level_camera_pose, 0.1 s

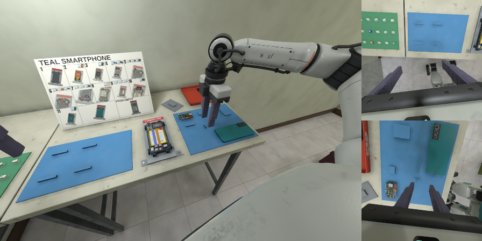R 111 331 375, 1 100 0, 30 -1 -95, 48. L -385 198 104, 0 100 0, 88 0 48, 128. Head -28 42. Camera 406, 0 67 74, 100 0 0
R528583344501600500530499405048 L404550276500600500588500548128 E500500

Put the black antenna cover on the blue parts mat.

R514583345500600500530500405049 L404549276500600500588500548128
